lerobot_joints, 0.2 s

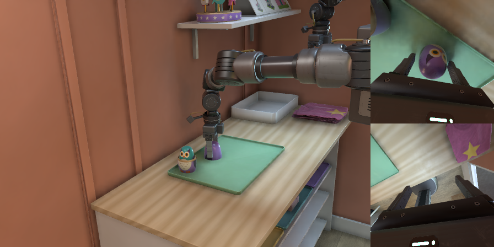R joints 129 37 -115 114 -78 28 163, 474 -275 323, 0 0 -100, 0 -100 0, 110. L joints 87 15 -115 57 -66 11 -15, 637 220 35, 0 0 -100, 49 -87 0, 82. Torso joints 703. Camera -301 1193 633, 70 -63 -34, -68 -73 -5
{"right_j1.pos": 128.9, "right_j2.pos": 37.3, "right_j3.pos": -114.6, "right_j4.pos": 114.2, "right_j5.pos": -78.0, "right_j6.pos": 27.7, "right_j7.pos": 163.1, "right_grip.pos": 100, "left_j1.pos": 86.7, "left_j2.pos": 14.6, "left_j3.pos": -114.7, "left_j4.pos": 57.0, "left_j5.pos": -66.4, "left_j6.pos": 10.8, "left_j7.pos": -15.2, "left_grip.pos": 74, "t1.pos": 703.3}

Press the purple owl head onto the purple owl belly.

{"right_j1.pos": 128.9, "right_j2.pos": 37.3, "right_j3.pos": -114.6, "right_j4.pos": 114.2, "right_j5.pos": -78.0, "right_j6.pos": 27.7, "right_j7.pos": 163.2, "right_grip.pos": 100, "left_j1.pos": 86.3, "left_j2.pos": 14.5, "left_j3.pos": -114.7, "left_j4.pos": 56.8, "left_j5.pos": -66.1, "left_j6.pos": 10.6, "left_j7.pos": -15.1, "left_grip.pos": 74, "t1.pos": 703.3}
